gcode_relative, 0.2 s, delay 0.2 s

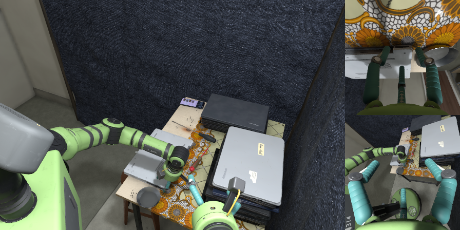R 429 -56 464, 27 85 -45, 96 -26 9, 102. L 441 297 34, -19 24 -95, -39 -91 -15, 64. Camera 242 -349 994, 26 72 -64, 94 -34 0

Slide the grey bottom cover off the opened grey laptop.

T1 G91 G1 X0.0 Y0.0 Z0.0 A0.0 B0.0 C0.0 S102.0
T2 G91 G1 X0.1 Y0.0 Z0.5 A0.0 B0.0 C0.0 S35.7
